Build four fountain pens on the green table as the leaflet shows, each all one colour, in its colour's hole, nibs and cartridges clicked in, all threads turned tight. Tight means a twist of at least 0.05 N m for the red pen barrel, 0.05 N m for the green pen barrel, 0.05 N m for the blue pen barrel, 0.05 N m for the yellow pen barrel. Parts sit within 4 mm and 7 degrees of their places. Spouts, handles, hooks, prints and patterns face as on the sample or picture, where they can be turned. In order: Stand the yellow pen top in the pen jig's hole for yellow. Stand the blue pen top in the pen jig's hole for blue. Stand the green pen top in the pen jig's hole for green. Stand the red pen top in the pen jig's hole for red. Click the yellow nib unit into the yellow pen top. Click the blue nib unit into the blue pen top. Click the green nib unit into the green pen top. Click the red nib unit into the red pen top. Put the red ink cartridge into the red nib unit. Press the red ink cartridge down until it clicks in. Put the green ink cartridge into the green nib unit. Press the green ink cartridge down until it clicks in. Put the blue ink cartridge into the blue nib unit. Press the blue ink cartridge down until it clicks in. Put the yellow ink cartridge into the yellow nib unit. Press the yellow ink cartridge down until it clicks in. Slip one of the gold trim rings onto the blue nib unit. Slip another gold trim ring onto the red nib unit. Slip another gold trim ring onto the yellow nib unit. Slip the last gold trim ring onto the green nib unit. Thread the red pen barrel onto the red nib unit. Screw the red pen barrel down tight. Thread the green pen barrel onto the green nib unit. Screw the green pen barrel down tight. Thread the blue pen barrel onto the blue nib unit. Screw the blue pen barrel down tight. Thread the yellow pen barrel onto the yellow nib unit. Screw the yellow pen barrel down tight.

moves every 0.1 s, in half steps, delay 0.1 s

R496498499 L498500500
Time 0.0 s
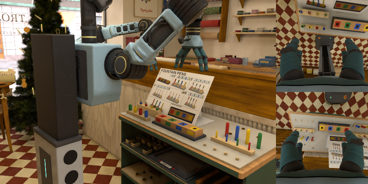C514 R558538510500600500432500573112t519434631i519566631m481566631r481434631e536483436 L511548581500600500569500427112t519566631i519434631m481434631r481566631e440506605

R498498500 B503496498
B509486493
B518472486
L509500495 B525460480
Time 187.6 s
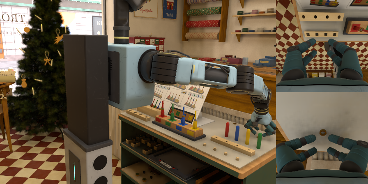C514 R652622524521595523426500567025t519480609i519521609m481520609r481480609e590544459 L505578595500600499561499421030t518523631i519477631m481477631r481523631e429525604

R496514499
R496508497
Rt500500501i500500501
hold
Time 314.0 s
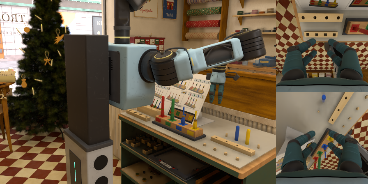C514 R597578523500600501468501405032t518476631i519524631m481524631r481477631e591513447 L506578595500600499561499421030t518523631i519477631m481477631r481523631e429524604

R578550441500414500500
R557572458500438500500
R532592474500464498500
R516596486500482498500
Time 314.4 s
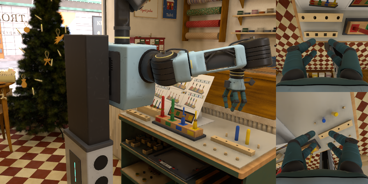C514 R613587512499600500525501403032t518476631i519524631m481524631r481477631e592521439 L506578595500600499561499421030t518523631i519477631m481477631r481523631e430524604

R505578495
R498552498e504514515
R498528500
R498516498
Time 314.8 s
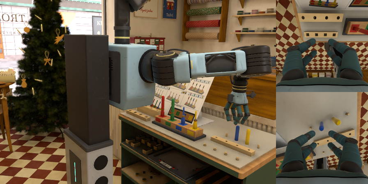C514 R614600511500600500530500405032t518476631i519524631m481524631r481477631e592524440 L506578595500600500561499421030t518523631i519477631m481477631r481523631e430524604

R498508498
hold
hold
hold
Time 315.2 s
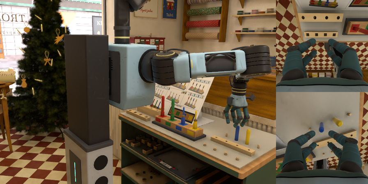C514 R614601511500600500530500405032t518476631i519524631m481524631r481477631e593525440 L506578595500600499561499421030t518523631i519477631m481477631r481523631e430524604

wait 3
R498498500
hold
hold
R498510500
R498520500
R500532500
R500536500
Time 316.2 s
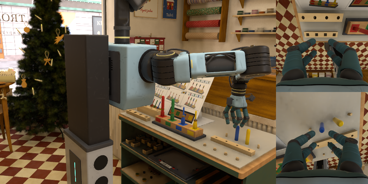C514 R614603511500600500530501405032t518476631i519524631m481524631r481477631e593526441 L506578595500600499561499421030t518523631i519477631m481477631r481523631e430524604

R500532500
R498524498
R498512498
hold
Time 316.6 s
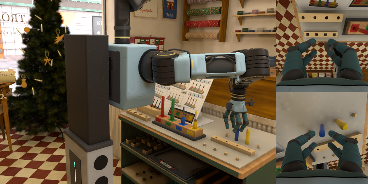C514 R614608512500600500530500405032t518476631i519524631m481524631r481477631e593528442 L506578595500600499561499421030t518523631i519477631m481477631r481523631e430524604

hold
hold
Rt500511500i500490500m500490500r500505500
R498496498
R498498498t500506500i500494500m500494500r500505500
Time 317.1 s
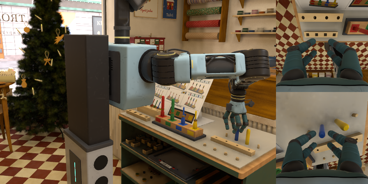C514 R614609511500600500530500405019t518483631i519518631m481518631r481479631e593528442 L506578595500600499561499421030t518523631i519477631m481477631r481523631e430524604

Rt500503500i500496500m500495500r500505500
Rr500505500
Rt500502499m500499499r500502499
Rt500505498i500494498m500495498r500506498
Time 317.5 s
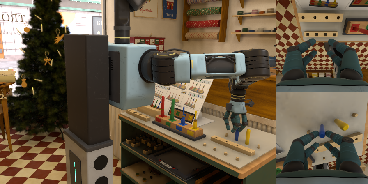C514 R614609511500600500530501405014t518485631i519515631m481514631r481484631e593528442 L506578595500600499561499421030t518523631i519477631m481477631r481523631e430524604

R498498500t500508497i500489496m500490496r500510496
R498486500t500509497i500487495m500489496r500511496
R498470500i500487495
R500440498t500508497i500486495m500495498
